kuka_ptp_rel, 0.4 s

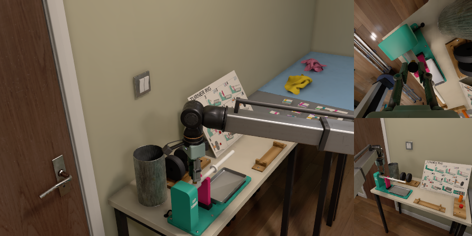R joints -29 98 256 265 0 -98 -31, 902 466 181, 0 0 -100, 86 -51 0, 24. Torso joints 583. Camera 295 1297 915, 56 -70 -45, -79 -61 -5

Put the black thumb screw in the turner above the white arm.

PTP_REL {A1 0.02, A2 -0.09, A3 0.0, A4 0.0, A5 0.00, A6 0.09, A7 -0.02}
GRIP(14.7)
